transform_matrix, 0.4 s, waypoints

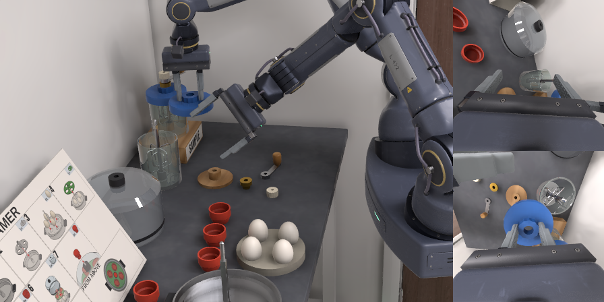R 564 -317 217, -1 0 -100, 100 -8 -1, 42. L 519 -178 177, 82 5 -57, 52 -49 70, 110. Base. Camera 479 1388 951, 0 -89 -47, -100 3 -7
right matrix: 0.079 0.997 -0.006 0.564 0.997 -0.079 0.004 -0.317 0.003 -0.006 -1.000 0.217; gripper: 0.042
left matrix: 0.240 0.519 0.820 0.519 0.871 -0.489 0.055 -0.178 0.429 0.701 -0.570 0.177; gripper: 0.110
base: 0.000 0.000 0.000

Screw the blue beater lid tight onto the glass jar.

right matrix: -0.099 0.995 0.001 0.646 0.995 0.099 0.004 -0.285 0.004 0.001 -1.000 0.230; gripper: 0.032
left matrix: 0.404 0.181 0.897 0.538 0.542 -0.837 -0.076 -0.202 0.737 0.517 -0.436 0.140
